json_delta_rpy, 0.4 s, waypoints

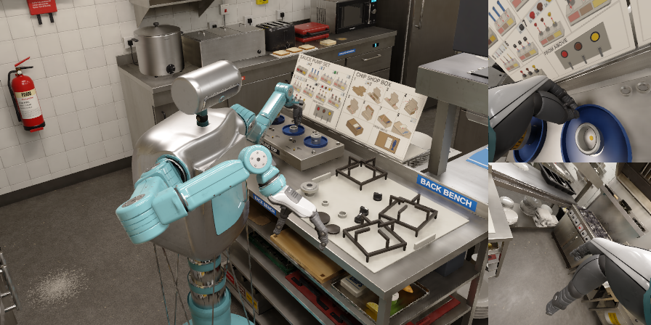R 492 -283 319, 0 0 -100, 100 0 0, 96, tips 15 -12 123, 21 106 124, 4 106 125. L 42 836 88, 5 -6 -100, -2 -100 6, 0, tips 16 -41 125, 22 -55 126, 3 -54 125. Base. Camera 817 -1127 1006, -43 77 -47, 89 46 -5

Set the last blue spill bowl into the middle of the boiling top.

{"right": {"position": {"x": -0.1, "y": 0.1, "z": 0.0}}, "left": {"position": {"x": 0.0, "y": 0.0, "z": 2.0}, "rotation": {"roll": -0.1, "pitch": 0.0, "yaw": 0.0}, "grip": 0.10, "thumb": {"thumb_x": -0.1, "thumb_y": 7.3, "thumb_z": -1.2}, "index": {"index_x": -0.4, "index_y": -6.4, "index_z": -0.9}, "middle": {"middle_x": -0.1, "middle_y": -7.2, "middle_z": 0.1}}}
